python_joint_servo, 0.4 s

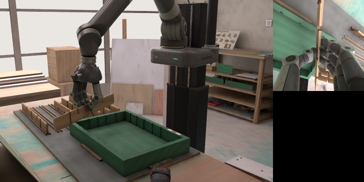R joints -20 47 -25 95 7 49 49, 651 -2 158, 2 -8 -100, 27 -96 8, 3, tips 0 -15 175, 30 11 178, 0 11 178, -30 11 178. Torso joints 867. Base. Camera 1335 906 502, -71 -66 -25, -68 73 0
arm.servo_j([-0.354, 0.819, -0.436, 1.652, 0.124, 0.856, 0.859])
arm.gripper.move(0.003)
arm.move_thumb(0.000, -0.015, 0.175)
arm.move_index(0.030, 0.011, 0.178)
arm.move_middle(0.000, 0.011, 0.178)
arm.move_ring(-0.030, 0.011, 0.178)
torso.move(0.867)
base.move(0.000, 0.000, 0.000)

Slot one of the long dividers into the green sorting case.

arm.servo_j([-0.366, 0.778, -0.308, 1.682, 0.031, 0.776, 0.583])
arm.gripper.move(0.000)
arm.move_thumb(0.000, 0.011, 0.161)
arm.move_index(0.030, -0.003, 0.172)
arm.move_middle(0.000, -0.003, 0.172)
arm.move_ring(-0.030, -0.003, 0.172)
